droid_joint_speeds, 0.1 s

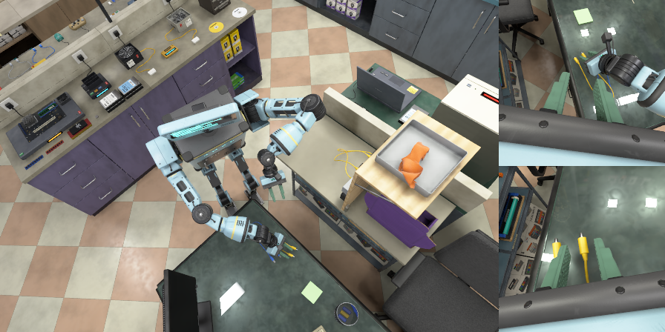R joints 87 1 -86 47 51 -36 25, 686 56 29, 55 38 -74, 56 -83 0, 35. L joints 144 41 -111 130 64 -66 85, 500 129 325, 67 -14 -73, -21 -98 0, 34. Torso joints 437. Base. Camera 984 -69 1677, -46 10 -88, 47 87 -14

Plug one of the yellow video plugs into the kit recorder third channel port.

[-0.04, -0.06, 0.01, -0.16, 0.05, 0.08, -0.11, 0.69, 0.00, 0.01, 0.00, 0.00, 0.00, 0.00, 0.00, 0.69, 0.000, 0.000, 0.000, 0.00]
